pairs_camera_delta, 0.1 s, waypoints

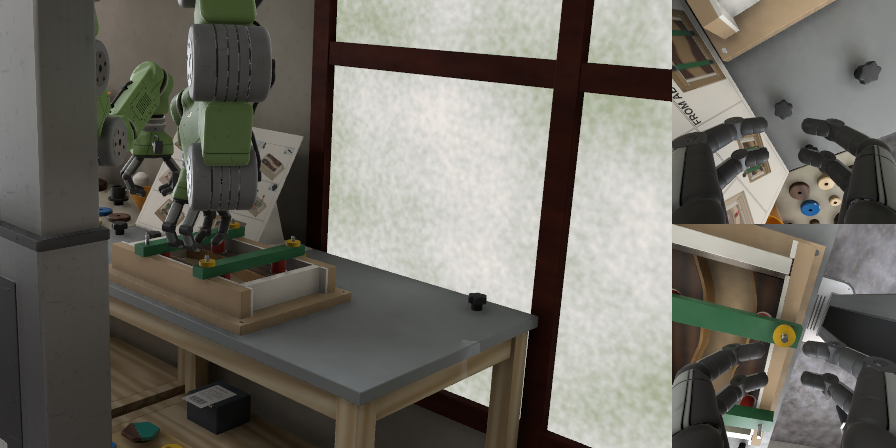R -246 44 1586, -4 97 24, -47 20 -86, 36, tips 18 -26 130, 18 26 131, -18 25 130, -18 -25 131. L -413 -64 1996, -4 97 24, -94 4 -34, 33, tips 18 25 130, 18 -24 131, -18 -23 130, -18 24 131. Base. Camera 1333, 4 -97 -24

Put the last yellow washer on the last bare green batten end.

R: position x=+2 y=+1 z=-2 rotation rx=-0.3 ry=+0.8 rz=+0.2 grip=-1 thumb thumb_x=+0 thumb_y=+0 thumb_z=+0 index index_x=+0 index_y=+0 index_z=+0 middle middle_x=+0 middle_y=-1 middle_z=-1 ring ring_x=+0 ring_y=+0 ring_z=+0 | L: position x=+2 y=-1 z=-2 rotation rx=+0.2 ry=+0.3 rz=+0.2 grip=+1 thumb thumb_x=+0 thumb_y=+0 thumb_z=+0 index index_x=+0 index_y=+0 index_z=+0 middle middle_x=+0 middle_y=+0 middle_z=+0 ring ring_x=+0 ring_y=+0 ring_z=-1 | base forward=+1 left=+34 turn_left=+0.0
